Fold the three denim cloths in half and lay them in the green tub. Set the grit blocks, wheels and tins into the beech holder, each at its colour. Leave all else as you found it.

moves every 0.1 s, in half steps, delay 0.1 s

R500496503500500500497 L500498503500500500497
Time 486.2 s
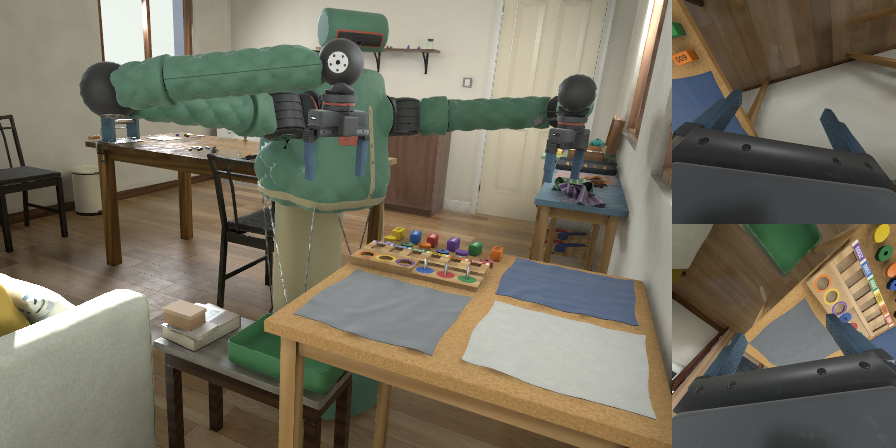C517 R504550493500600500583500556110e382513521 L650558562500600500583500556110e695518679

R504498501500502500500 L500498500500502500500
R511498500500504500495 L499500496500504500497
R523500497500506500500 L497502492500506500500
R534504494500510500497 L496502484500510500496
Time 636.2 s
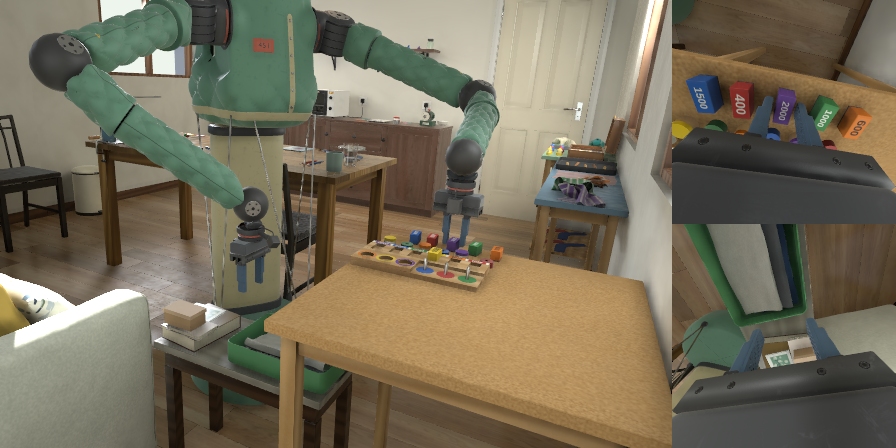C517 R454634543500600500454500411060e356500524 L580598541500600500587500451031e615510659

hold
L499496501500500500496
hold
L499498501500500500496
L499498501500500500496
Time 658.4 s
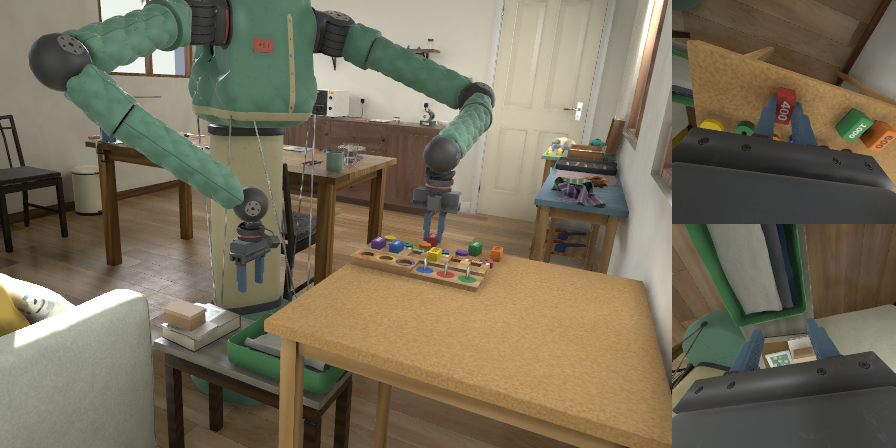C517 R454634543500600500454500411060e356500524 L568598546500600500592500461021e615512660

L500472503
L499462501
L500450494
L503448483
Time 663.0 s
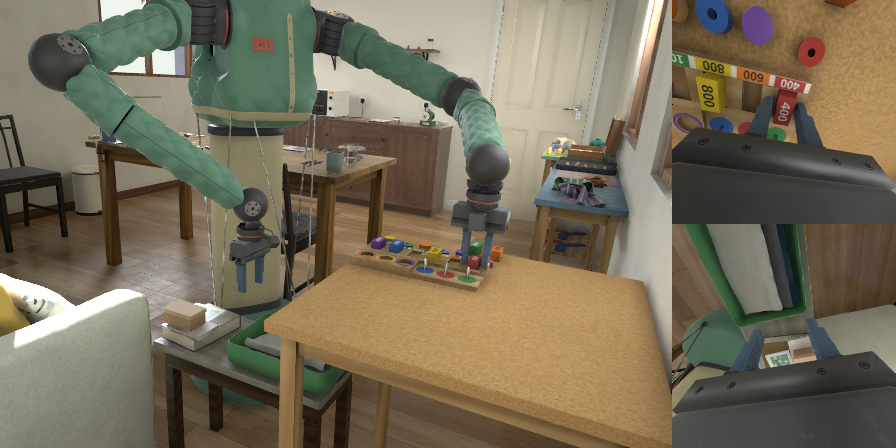C517 R453634543500600500454500411060e356500524 L582595499500600500589500455031e593509623

L500486503
L501476501
L501468504
L503460511
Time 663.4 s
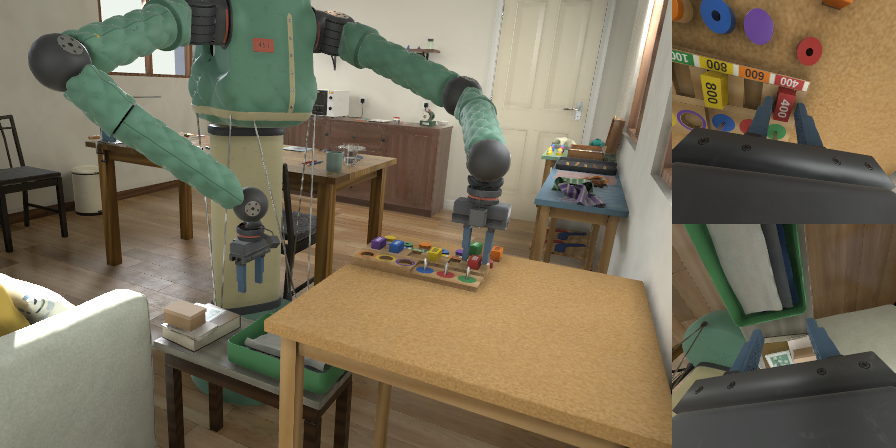C517 R453634543500600500454500411060e356500524 L582592499500600500589500455031e594508623

L504458521500502500500
L510468535500504500500
L513482547500506500500
L516492555501506501500
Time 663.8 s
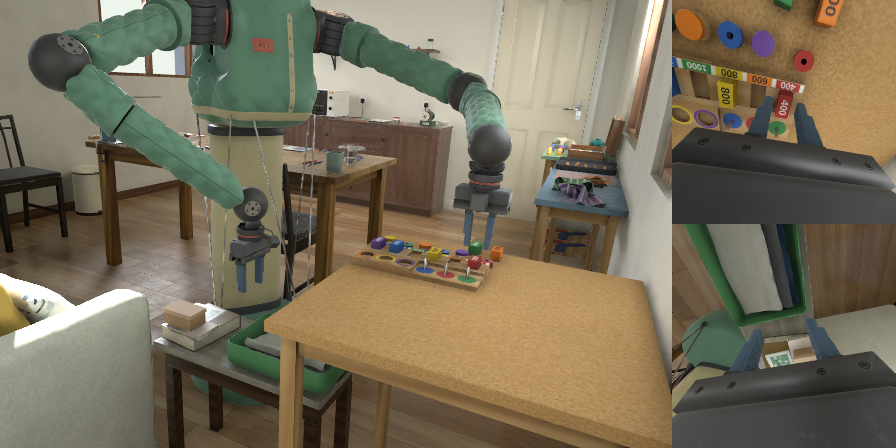C517 R453634543500600500454500411060e356500524 L583586504501600500588499453031e598506627

L516496552500506503500
L517498554500506500500e523500534
L516498555500506500500e521498532
L516496555500506500500
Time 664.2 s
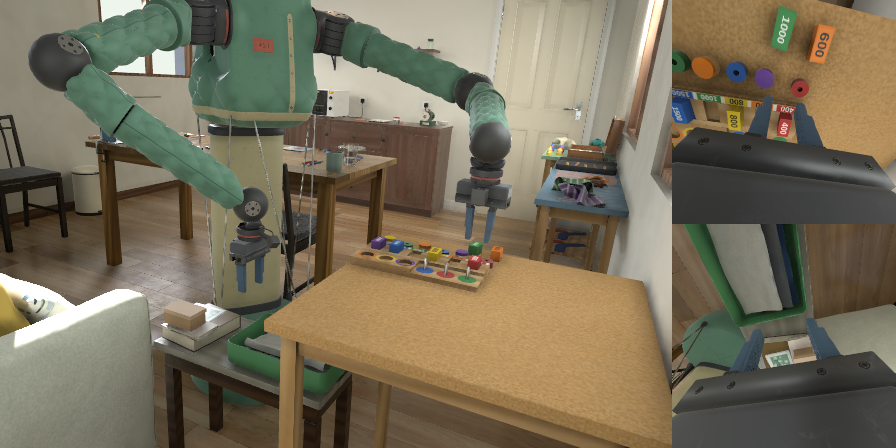C517 R453634543500600500454500411060e356500524 L586586515501600500586499449031e606505637

L516496555500506500500
L514500554501506501500
L514502554501506501500
L514510551500506500500
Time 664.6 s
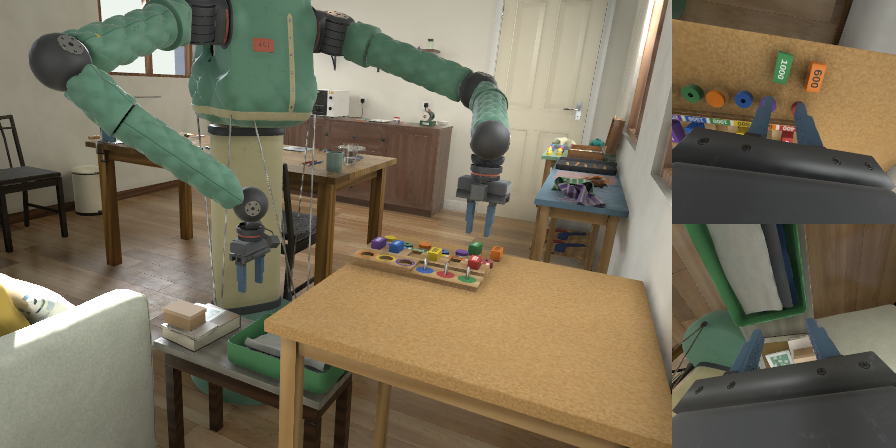C517 R453634543500600500454500411060e356500524 L590586526500600500584500446031e612504647

L513518547500504500500
L507530532500504500500
L504538518
L500540508
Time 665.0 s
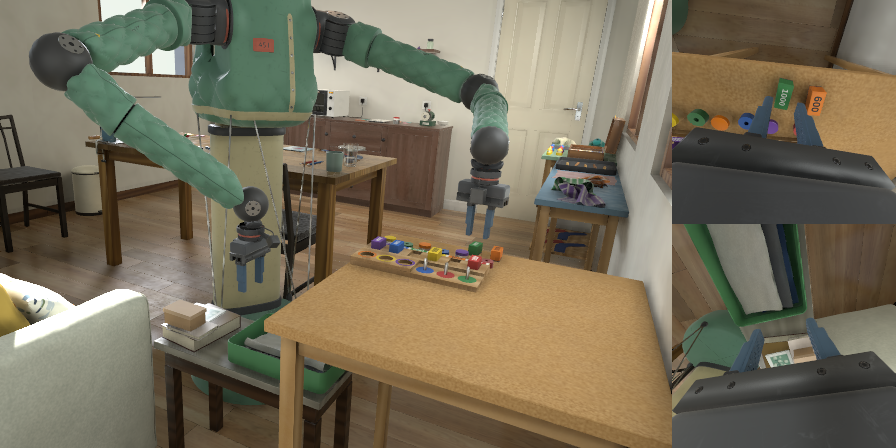C517 R454634543500600500454500411060e356500524 L592591534500600500582500443031e615506655

L500534503e486516480
L499520499
L499512501
hold
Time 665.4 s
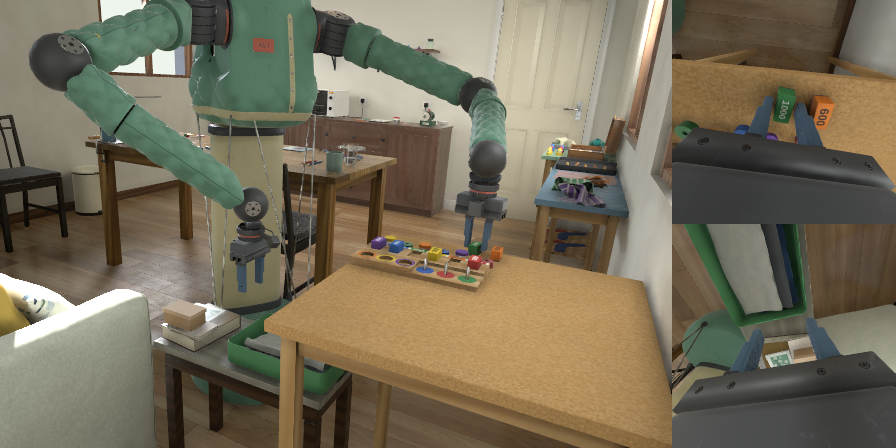C517 R454634543500600500454500411060e356500524 L592597534500600500582500443031e614508655

hold
L499496501500500500496
hold
L499498501500500500496
L500496503500500500496
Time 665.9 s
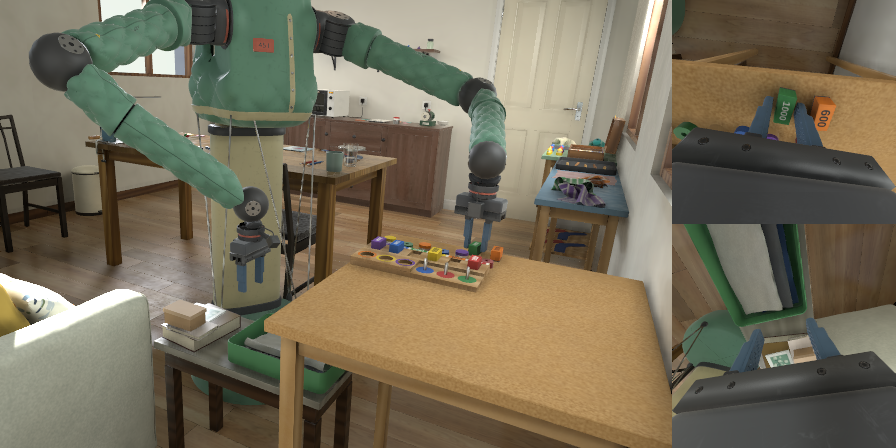C517 R454634543500600500454500411060e356500524 L592598534500600500582500443027e614509655

L500496503
L501496501500500500496
hold
L499498501500500500496
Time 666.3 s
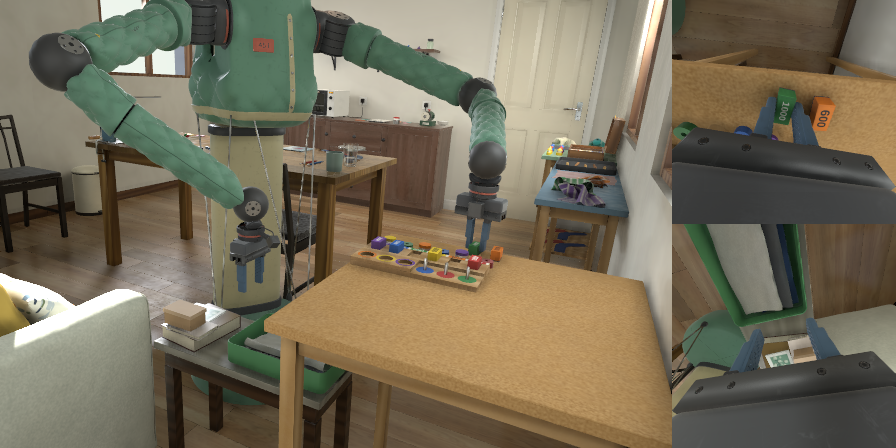C517 R454634543500600500454500411060e356500524 L592598534500600500582500443023e614509655

hold
L499496501500500500496
hold
L500496503500500500496
L500498503500500500505
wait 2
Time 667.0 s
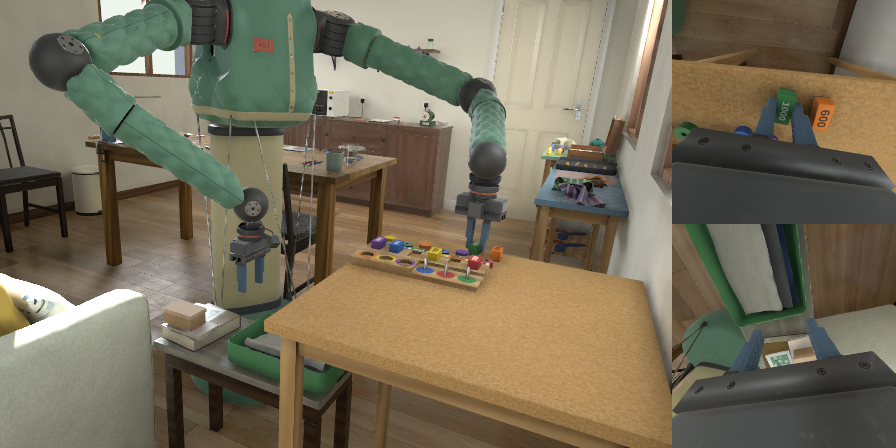C517 R454634543500600500454500411060e356500524 L592598534500600500582500443021e614509655

hold
hold
L499498501
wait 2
L499492501
L499484501
L499468501
L496456501
L489448497
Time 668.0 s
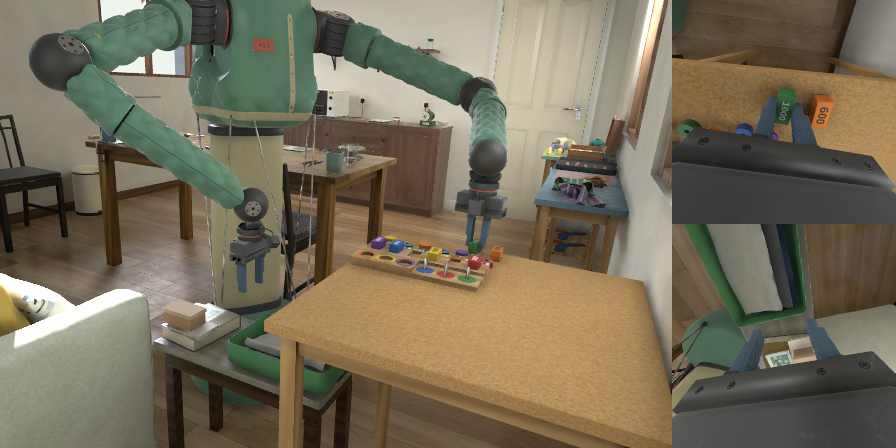C517 R454634543500600500454500411060e356500524 L592595534500600501582500443021e614508655

L479448493500498500500
L462462485500496500500
L448476476500494500500e480500458
L440488472500494500500e474504449
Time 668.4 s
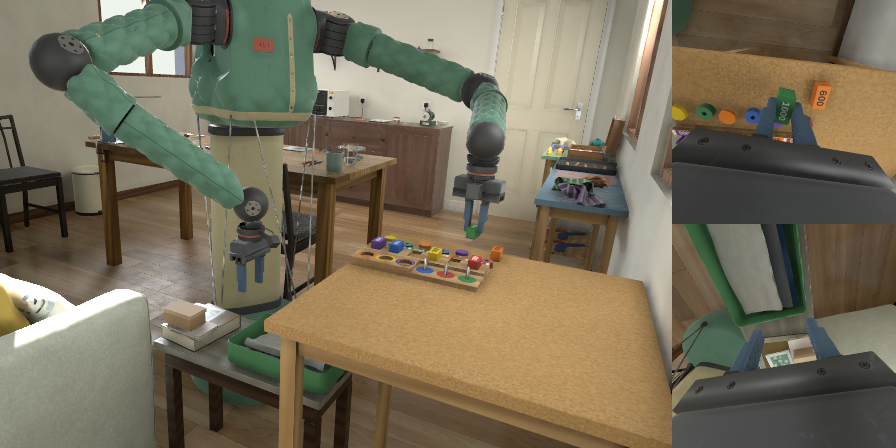C517 R454634543500600500454500411060e356500524 L588586532500600500583500444021e615505654

L440494472500492500500
L439498473500492500500
L439498473500494500500
L440496475499494501500
